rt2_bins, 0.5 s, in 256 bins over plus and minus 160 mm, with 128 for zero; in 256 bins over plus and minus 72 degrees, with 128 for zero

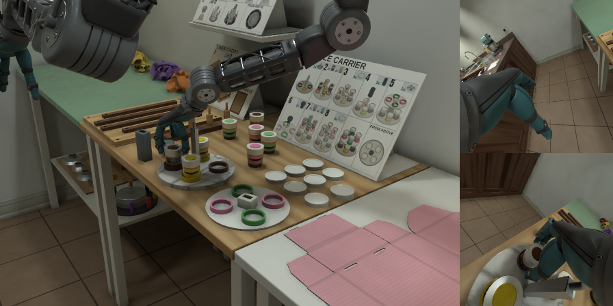R 455 -157 62, -1 0 -100, 100 -9 -1, 63, tips 15 8 125, 24 85 126, 7 85 126, -10 41 59. L 632 148 282, 0 0 -100, -100 0 0, 96, tips 15 12 123, 21 -106 124, 4 -106 125, -13 -107 122. Base. Camera -246 750 551, 46 -79 -40, -87 -50 -1

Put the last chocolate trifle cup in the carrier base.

0 128 123 191 128 128 117 72 128 129 128 128 127 128 128 127 128 128 128 131 128 128 128 128 128 128 0 128 128 128 128 128 128 128 128 128 128 128 128 128 128 128
